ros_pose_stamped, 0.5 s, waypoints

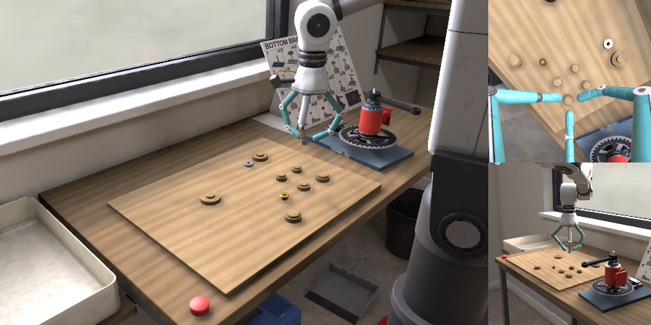R 356 -378 98, 0 0 -100, 21 -98 0, 30, tips 0 -21 167, 19 11 167, -19 10 167. Base. Camera 13 477 532, 46 -76 -46, -86 -52 0
pose: {position: {x: 0.3561, y: -0.3779, z: 0.0982}, orientation: {x: -0.994, y: -0.106, z: 0.001, w: 0.001}}
gripper: {position: 0.0301}
thumb: {thumb_x: 0.0000, thumb_y: -0.0214, thumb_z: 0.1674}
index: {index_x: 0.0188, index_y: 0.0109, index_z: 0.1673}
middle: {middle_x: -0.0186, middle_y: 0.0103, middle_z: 0.1672}
base: {forward: 0.0000, left: 0.0000, turn_left: 0.000}

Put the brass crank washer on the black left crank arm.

pose: {position: {x: 0.3521, y: -0.2783, z: 0.0415}, orientation: {x: -0.995, y: -0.101, z: 0.000, w: -0.002}}
gripper: {position: 0.0303}
thumb: {thumb_x: 0.0000, thumb_y: -0.0213, thumb_z: 0.1670}
index: {index_x: 0.0188, index_y: 0.0114, index_z: 0.1678}
middle: {middle_x: -0.0190, middle_y: 0.0116, middle_z: 0.1676}
base: {forward: -0.0001, left: 0.0000, turn_left: -0.001}
